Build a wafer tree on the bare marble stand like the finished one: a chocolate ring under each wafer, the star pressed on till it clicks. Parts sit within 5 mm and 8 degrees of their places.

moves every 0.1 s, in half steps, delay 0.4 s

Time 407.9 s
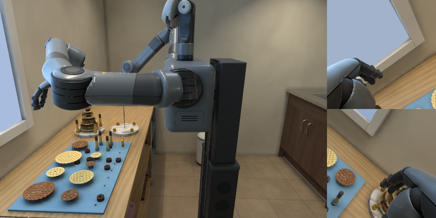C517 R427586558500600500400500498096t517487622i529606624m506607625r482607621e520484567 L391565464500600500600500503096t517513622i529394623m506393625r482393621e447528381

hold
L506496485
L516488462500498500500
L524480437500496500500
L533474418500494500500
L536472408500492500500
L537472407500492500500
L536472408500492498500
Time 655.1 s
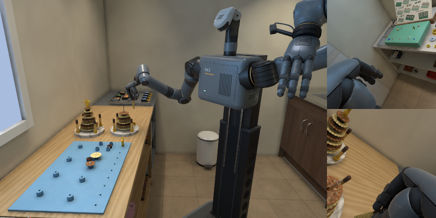C517 R451598610510597522416497553005t517532624i524553625m506555624r487541559e539594620 L585530393500600500553500585096t517513622i529394623m506393625r482393621e671506457

R500508500
hold
hold
R499502496
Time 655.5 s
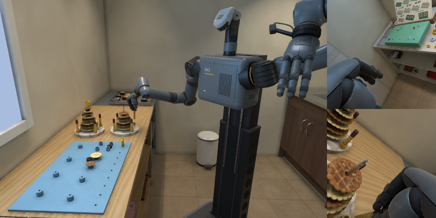C517 R451616610511597522418497556005t517532624i524553625m506555624r487541559e546596618 L585530393500600500553500585096t517513622i529394623m506393625r482393621e671506457

R498504490
R496506487
R498506490
R499506496
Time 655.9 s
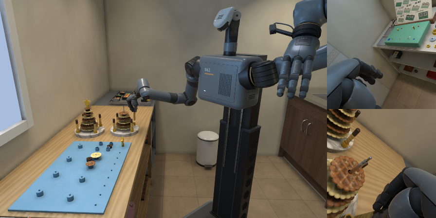C517 R451616610511597522417497556005t517532624i524553625m506555624r487541559e546596618 L585530393500600500553500585096t517513622i529394623m506393625r482393621e671506457

R500510500
R500512500
R500514500
R500516500
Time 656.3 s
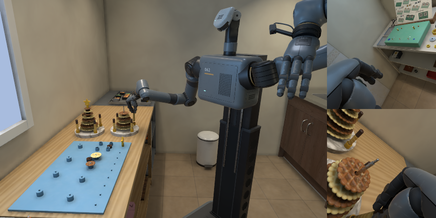C517 R451618608511597522417497556005t517532624i524553625m506555624r487541559e546597617 L585530392500600500553500585096t517513622i529394623m506393625r482393621e671506457

R500518500
R500516500
R500512500
R500506500
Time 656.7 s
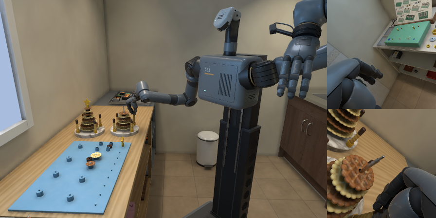C517 R451621608511597522417497556005t517532624i524553625m506555624r487541559e547597617 L585530393500600500553500585096t517513622i529394623m506393625r482393621e671506457

R500502500
hold
hold
R500500500500502500500t501503499i500499500m500499500
